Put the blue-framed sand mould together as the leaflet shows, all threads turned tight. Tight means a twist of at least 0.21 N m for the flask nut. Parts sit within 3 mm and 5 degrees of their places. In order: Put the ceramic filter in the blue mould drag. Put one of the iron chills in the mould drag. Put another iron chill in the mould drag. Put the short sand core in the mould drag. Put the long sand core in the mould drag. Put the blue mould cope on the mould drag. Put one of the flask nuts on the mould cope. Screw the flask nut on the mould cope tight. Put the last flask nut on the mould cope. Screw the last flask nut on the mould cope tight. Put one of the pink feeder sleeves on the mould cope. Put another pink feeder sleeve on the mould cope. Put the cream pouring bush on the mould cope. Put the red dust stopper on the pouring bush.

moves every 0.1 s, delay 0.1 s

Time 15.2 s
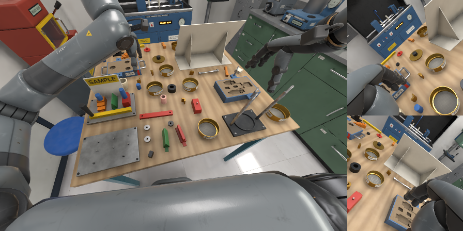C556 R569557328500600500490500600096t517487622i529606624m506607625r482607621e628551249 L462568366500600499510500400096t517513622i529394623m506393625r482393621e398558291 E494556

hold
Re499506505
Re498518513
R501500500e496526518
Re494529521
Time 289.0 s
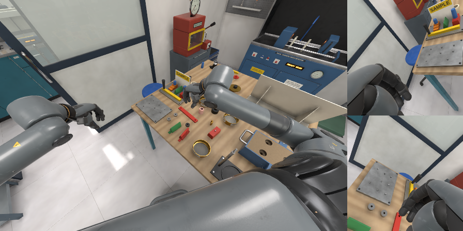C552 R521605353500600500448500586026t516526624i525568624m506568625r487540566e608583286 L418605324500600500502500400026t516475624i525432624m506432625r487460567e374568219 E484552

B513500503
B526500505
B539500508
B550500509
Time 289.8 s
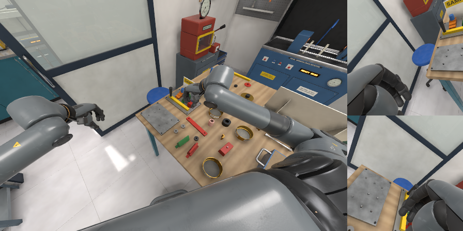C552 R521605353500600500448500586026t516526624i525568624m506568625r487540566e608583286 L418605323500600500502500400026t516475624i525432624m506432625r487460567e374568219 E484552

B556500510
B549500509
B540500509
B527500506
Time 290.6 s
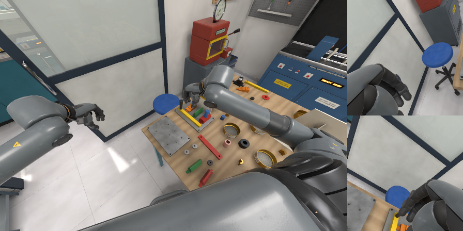C552 R521605353500600500448500586026t516526624i525568624m506568625r487540566e609583286 L418605323500600500502500400026t516475624i525432624m506432625r487460567e375568219 E484552

L501500501 B500500468
R501501503 B500500458
B500500450
R502500499 B500500443
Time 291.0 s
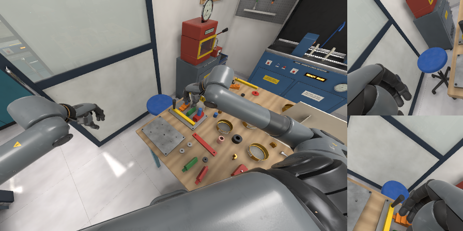C552 R521604353500600500448500586026t516526624i525568624m506568625r487540566e608583286 L418605324500600500502500400026t516475624i525432624m506432625r487460567e375568219 E484552

L502499498 B500500437
L502499499 B500500431
B500500426
B500500422
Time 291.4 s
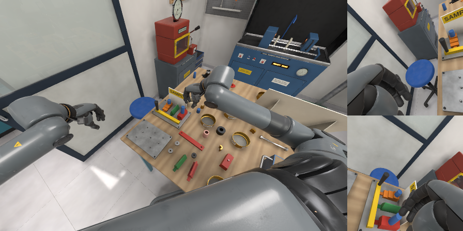C552 R522604353500600500448500586026t516526624i525568624m506568625r487540566e610583283 L418605324500600501502501400026t516475624i525432624m506432625r487460567e375568224 E484552

B500500419
B500500418
B500500419
B500500421
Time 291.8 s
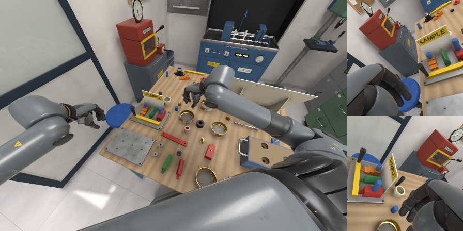C552 R522605353500600500448500586026t516526624i525568624m506568625r487540566e610583283 L418605324500600500502500400026t516475624i525432624m506432625r487460567e375568224 E484552

R500500500 B500500424
R500500500 B500500427
B500500433
B500500440
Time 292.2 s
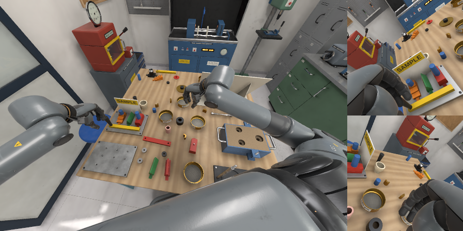C552 R522605353500600500448500586026t516526624i525568624m506568625r487540566e610583283 L418605324500600500502500400026t516475624i525432624m506432625r487460567e375568223 E484552

B500500448
B500500457
R498500500 B500500466
L498500499 B500500475
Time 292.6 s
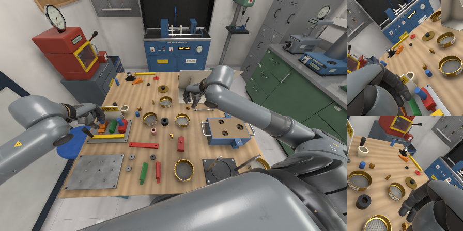C552 R522605353500600500448499586026t516526624i525568624m506568625r487540566e609583285 L418605324500600500502500400026t516475624i525432624m506432625r487460567e374568221 E484552

B500500485
R499499499 L499500499
hold
R499500500
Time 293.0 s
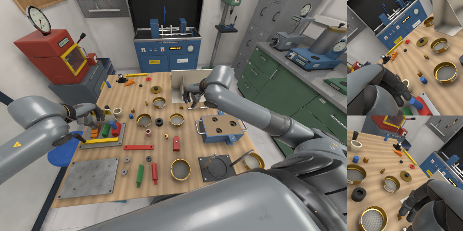C552 R521604353500600500448499586026t516526624i525568624m506568625r487540566e608583286 L418605324500600500502500400026t516475624i525432624m506432625r487460567e374568219 E484552

hold
hold
hold
E502502
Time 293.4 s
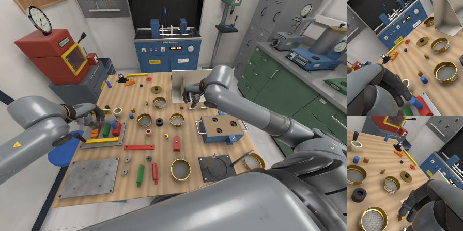C552 R521605353500600500448500586026t516526624i525568624m506568625r487540566e608583286 L418605324500600500502500400026t516475624i525432624m506432625r487460567e375568219 E484552

E515507
E531514
E538517
E528513
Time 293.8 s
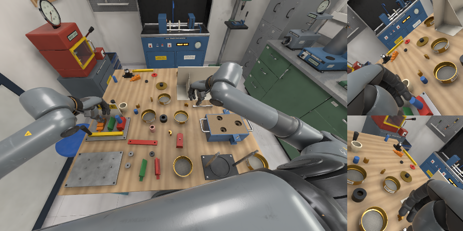C554 R530604352500600500455500589026t516526624i525568624m506568625r487540566e612583279 L425604330500600500494500400026t516475624i525432624m506432625r487460567e374567229 E488554

hold
hold
hold
hold
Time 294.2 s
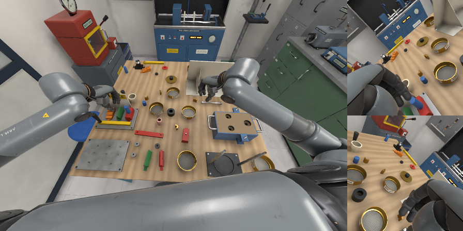C556 R539603350500600500462500592026t516526624i525568624m506568625r487540566e615582271 L433603336500600500487500401026t516475624i525432624m506432625r487460567e374567239 E493556

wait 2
R492503495500495500500t500497500i500503500m500503500 L500492500
R483507490500488500500t500491500i501508500m500508500 L500482500
R473511485500481500500t500490500i501509500m500509500 L500470500
R465514480500475500500 L500461501
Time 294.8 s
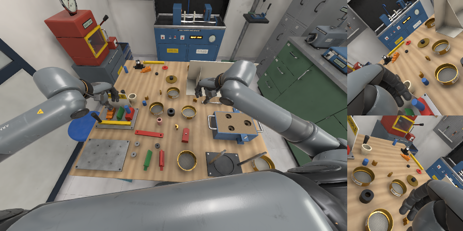C556 R532606346500600500447500585039t516519624i526575625m506575625r487540566e614583272 L433596336500600500487500401026t516475624i525432624m506432625r487460567e373564241 E493556

R461516477500472500500 L499457504
R460517476500471500500 L499457509
R459517477500471501500 L498466518
R459517477500471501500 L497477526
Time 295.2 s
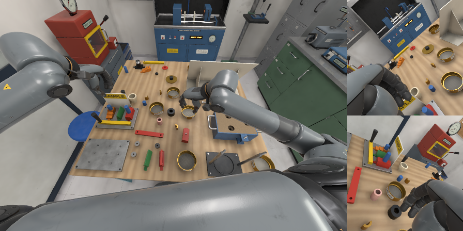C556 R517613337501600501419500559045t516516624i526578625m506578625r487540566e611585275 L432580339500600501487501401026t516475624i525432624m506432625r487460567e373559245 E493556

R459517477500471501500 L497489527
R458517477500471500500 L498496522
R458517476500471500500 L499500511
R459517475500471501500
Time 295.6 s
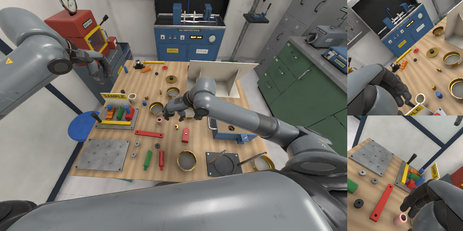C556 R499620327501600501402500519045t516516624i526578625m506578625r487540566e603588284 L431576349500600500487500401026t516475624i525432624m506432625r487460567e376559256 E493556

R459517475500471501500
R459516476500471500500 L500499499
R459516476500471500500
R458517476500471501500
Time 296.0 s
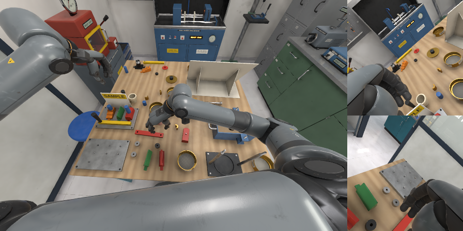C556 R479629315501600501405501470045t516516624i526578625m506578625r487540566e585592298 L431576349500600500487500401026t516475624i525432624m506432625r487460567e376559256 E493556

R459517477500472501500
R459517476500472501500
R459516475500471500500
R459516476500471500500
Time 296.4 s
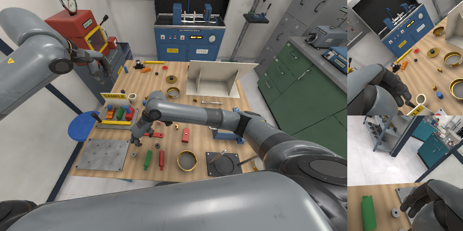C556 R461637305500600500427501432045t516516624i526578625m506578625r487540566e563593305 L431576349500600500487500401026t516475624i525432624m506432625r487460567e376559256 E493556

R460518477500472501500
R464521479500475501500
R477522487500485501500
R491521494500494501500
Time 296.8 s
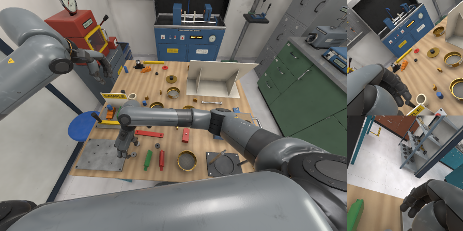C556 R447646296500600500455500411045t516516624i526578625m506578625r487540566e542592305 L431576349500600500487500401026t516475624i525432624m506432625r487460567e377559256 E493556

R499514499
hold
hold
hold
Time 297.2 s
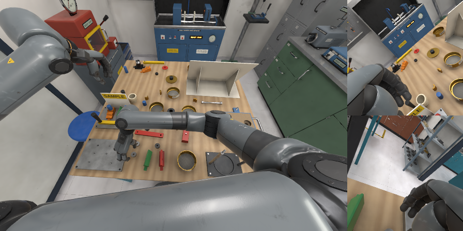C556 R446649296500600500456500410045t516516624i526578625m506578625r487540566e540593304 L431576349500600500487500401026t516475624i525432624m506432625r487460567e376559256 E493556

hold
hold
R500508501
R500518502
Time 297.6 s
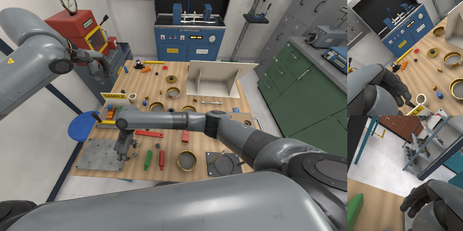C556 R446650296500600500456500410045t516516624i526578625m506578625r487540566e540593304 L431576349500600500487500401026t516475624i525432624m506432625r487460567e376559256 E493556

R499524502
R499526502
R500524501
R500519501
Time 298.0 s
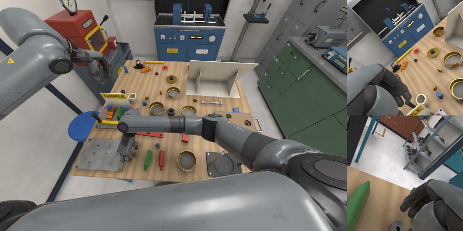C556 R445660297500600500456500410045t516516624i526578625m506578625r487540566e538595302 L431576349500600500487500401026t516475624i525432624m506432625r487460567e376559256 E493556

R500510501
R500503500
hold
hold
Rt500504500i500498500m500497500
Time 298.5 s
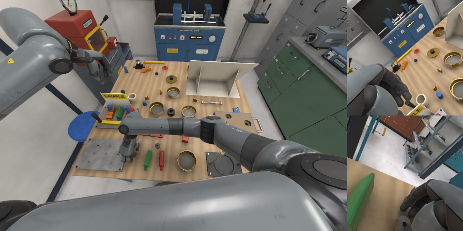C556 R445664297500600500456500410045t516516624i526578625m506578625r487540566e537596300 L431576349500600500487500401026t516475624i525432624m506432625r487460567e376559256 E493556

Rt500507500i500495500m500494500
hold
Rt500505500i500495500m500494500
Rt500505500i500496500m500494500
Ri500496500m500494500
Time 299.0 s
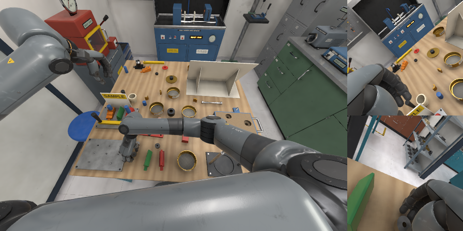C556 R445664297500600500456500410032t516523624i526572625m506571625r487540566e537596300 L431576349500600500487500401026t516475624i525432624m506432625r487460567e376559256 E493556

Rt500505500i500496500m500494500
Rt500505500i500496500m500494500
Rt500500499i500496500m500499499
Rt500499499i500496500m500500499
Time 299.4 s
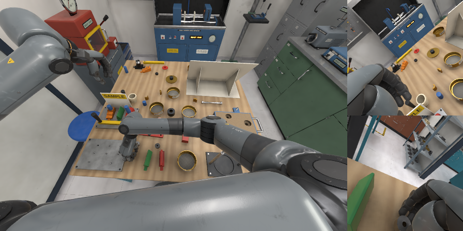C556 R445664297500600500456500410024t516526624i525567625m506565626r487540566e537596300 L431576349500600500487500401026t516475624i525432624m506432625r487460567e376559256 E493556

Rt500504499i500500499m500497499
Rt501510499i500499500m500495499r500500499
Rt501514497i500498499m500493498r500500497
Rt501512498i500496500
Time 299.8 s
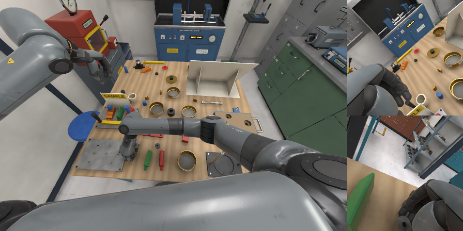C556 R445664297500600500456500410022t517527624i525567625m506565625r487540566e537596300 L431576349500600500487500401026t516475624i525432624m506432625r487460567e376559256 E493556

R500498499i500495499r500500497
R500489500500499499500r500500497
R501478500
R501465500500500500500t501511497m500493497r500500497
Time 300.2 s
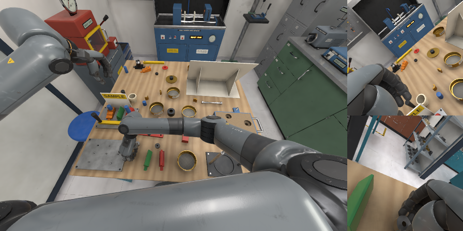C556 R445661297500600500456500410022t517527624i525566625m506565625r487540562e537595302 L431576349500600500487500401026t516475624i525432624m506432625r487460567e376559256 E493556

R500455500t501512497
R501449500t501513496i500494498m500492497r500501497
R501447500t501514496
R500446500r500501498 L500500500
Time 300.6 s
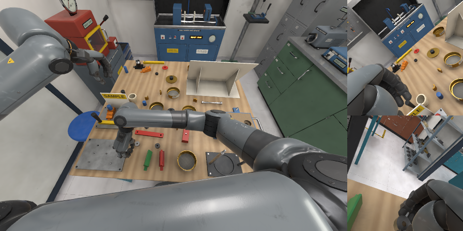C556 R446641297500600500456500410021t517528624i525566624m506565625r487541559e540590307 L431576349500600500487500401026t516475624i525432624m506432625r487460567e376559256 E493556

R501446501m500492497r500501499
R505447503500503499500r500501499
R511450505500507499500
R521456511500514500500
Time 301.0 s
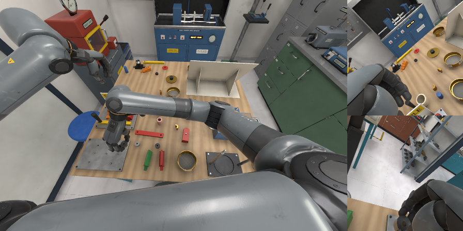C556 R447618298500600501453501412021t517528624i525566624m506565625r487542557e543583311 L431576349500600500487500401026t516475624i525432624m506432625r487460567e376559256 E493556

R531464517499521500500
R538477521499526500500
R541488523500528500500
R542495523500529499500
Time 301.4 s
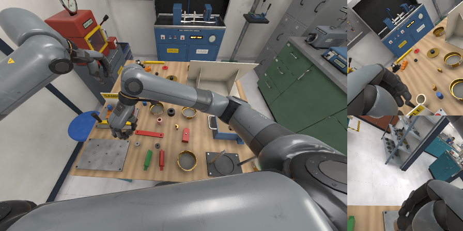C556 R460604306500600500427500432021t517528624i525566624m506565625r486542557e563584311 L431576349500600500487500401026t516475624i525432624m506432625r487460567e376559256 E493556

R541499523499528499500
R540501523500528500500
R541501523500529500500
R541500523500529499500
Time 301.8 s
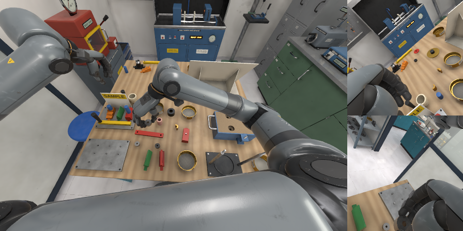C556 R476603315500600500407500464021t517528624i525566624m506565625r487542557e579586305 L431576349500600500487500401026t516475624i525432624m506432625r487460567e376559256 E493556

R541500523500528499500
R541500523500528499500
R541500523500529499500
R540500523500529500500
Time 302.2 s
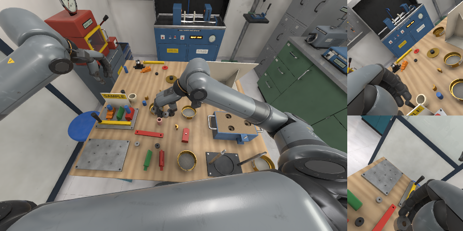C556 R497603326500600500401500513021t517528624i525566624m506565625r487542557e600585291 L431576349500600500487500401026t516475624i525432624m506432625r487460567e376559256 E493556

R540500523500528500500
R540500523500528499500
R541500523500529499500
R541500523500529500500
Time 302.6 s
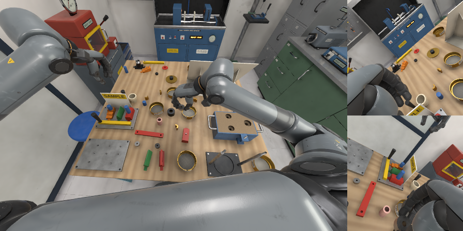C556 R514603336500600500416500554021t517528624i525566624m506565625r487542557e610583280 L431576349500600500487500401026t516475624i525432624m506432625r487460567e376559256 E493556

R540500523500528500500
R539500522500527499500
R537500521500526499500
R529500517500521499500
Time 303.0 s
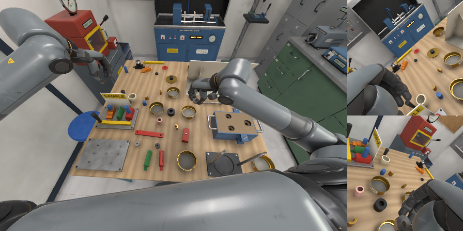C556 R532603346500600500445500584021t517528624i525566624m506565625r487542557e615581272 L431576349500600500487500401026t516475624i525432624m506432625r487460567e376559256 E493556

R520500512500515499500
R510500506
R503500502500502500500
hold
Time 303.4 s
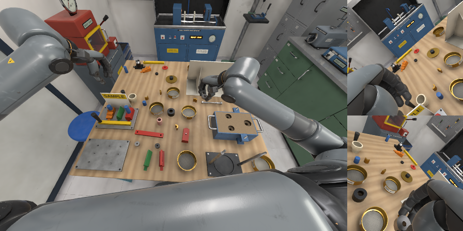C556 R539603350500600500461500592021t517528624i525566624m506565625r487542557e615581271 L431576349500600500487500401026t516475624i525432624m506432625r487460567e376559256 E493556

hold
hold
R500495499e500496500 L500495500e500494499
R500487499e500488500 L500487500e500486499
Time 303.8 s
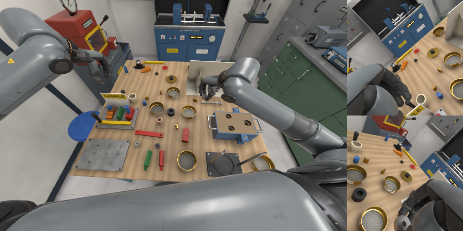C556 R539603350500600500461500592021t517528624i525566624m506565625r487542557e615581271 L431576349500600500487500401026t516475624i525432624m506432625r487460567e376559256 E493556

R500479500t500513497m500491497e500481501 L500479499e500481500
R500474500e500478502 L500475499e500479501
R500475499e500478501 L500475500e500478501
R500478500e500479500 L500478500e500479500
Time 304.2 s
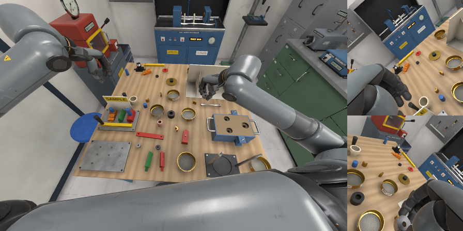C556 R539601350500600500461500592021t516527624i525566624m506564625r487542557e615581272 L431574349500600500487500401026t516475624i525432624m506432625r487460567e376558257 E493556

R500481500e500480499 L500482500e500480499
R500487500e500483498 L500488500e500483498
hold
hold
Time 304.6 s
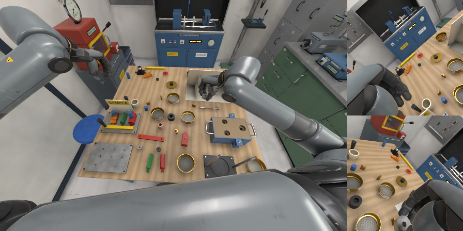C556 R539603350500600500461500592021t516527624i525566624m506564625r487542557e615581271 L431576349500600500487500401026t516475624i525432624m506432625r487460567e376559256 E493556

hold
hold
hold
E498500
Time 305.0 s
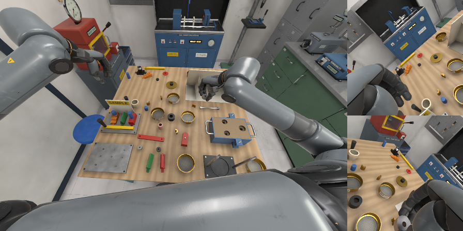C556 R539603350500600500461500592021t516527624i525566624m506564625r487542557e615581271 L431576349500600500487500401026t516475624i525432624m506432625r487460567e376559256 E493556

E490502
E483504
E484504
hold
